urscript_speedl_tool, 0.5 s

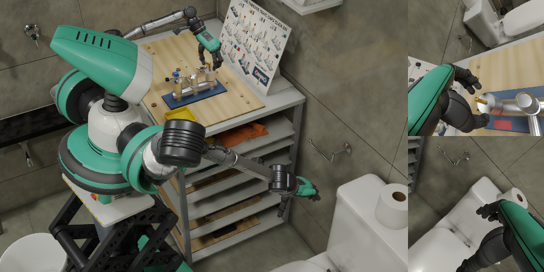R 233 1113 930, 0 100 0, 78 0 63, 96, tips 15 -12 123, 21 106 124, 4 106 125, -13 107 122, -28 104 102. L -14 1072 1638, 2 100 0, -79 1 62, 44, tips 15 -15 125, 24 -75 126, 6 -74 125, -10 -42 56, -22 -42 51. Base. Camera 2045, -2 67 75, 100 4 0

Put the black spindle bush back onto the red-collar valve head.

speedl(in_tool([0.000, 0.000, 0.000, 0.00, 0.00, 0.00]), a=5) # right
rq_move(0) # right
set_thumb([0.000, 0.000, 0.000]) # right
set_index([0.000, 0.000, 0.000]) # right
set_middle([0.000, 0.000, 0.000]) # right
set_ring([0.000, 0.000, 0.000]) # right
set_little([0.000, 0.000, 0.000]) # right
speedl(in_tool([0.017, 0.062, -0.066, 0.00, 0.00, 0.00]), a=5) # left
rq_move(121) # left
set_thumb([0.000, -0.002, 0.000]) # left
set_index([0.000, -0.004, 0.000]) # left
set_middle([0.000, -0.004, 0.000]) # left
set_ring([0.000, 0.002, 0.010]) # left
set_little([0.002, 0.006, 0.011]) # left
set_base([0.000, 0.000, 0.000])
